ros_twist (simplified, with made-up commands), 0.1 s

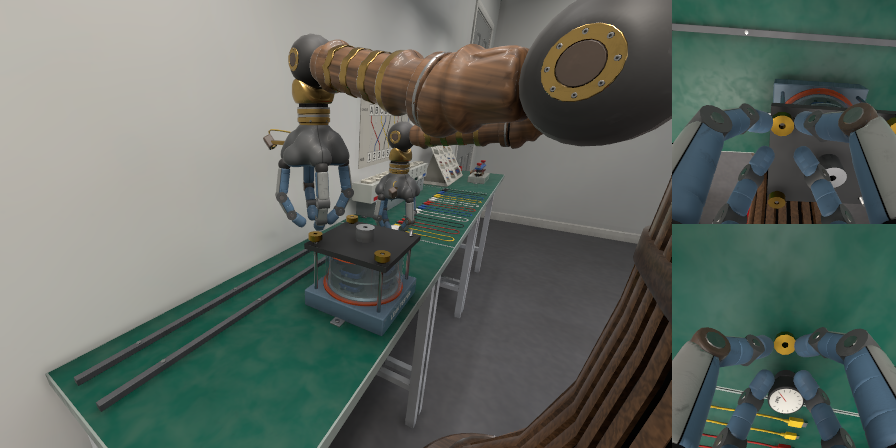R 490 -306 863, 0 1 -100, 87 -50 0, 39, tips 0 -29 179, 29 0 179, 0 29 179, -29 0 179. L 509 77 1006, 0 0 -100, 76 -65 0, 39, tips 0 29 179, 29 -1 179, 0 -29 179, -29 0 179. Camera 155 545 1205, 51 -79 -34, -84 -55 1

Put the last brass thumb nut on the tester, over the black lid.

right_twist: {linear: {x: 0.001, y: 0.008, z: 0.001}, angular: {x: 0.00, y: 0.00, z: 0.00}}
right_gripper: {position: 0.039}
right_thumb: {thumb_x: 0.000, thumb_y: 0.000, thumb_z: 0.000}
right_index: {index_x: 0.000, index_y: 0.000, index_z: 0.000}
right_middle: {middle_x: 0.000, middle_y: 0.000, middle_z: 0.000}
right_ring: {ring_x: 0.000, ring_y: 0.000, ring_z: 0.000}
left_twist: {linear: {x: 0.001, y: 0.003, z: 0.002}, angular: {x: 0.00, y: 0.00, z: 0.00}}
left_gripper: {position: 0.039}
left_thumb: {thumb_x: 0.000, thumb_y: 0.000, thumb_z: 0.000}
left_index: {index_x: 0.000, index_y: 0.000, index_z: 0.000}
left_middle: {middle_x: 0.000, middle_y: 0.000, middle_z: 0.000}
left_ring: {ring_x: 0.000, ring_y: 0.000, ring_z: 0.000}
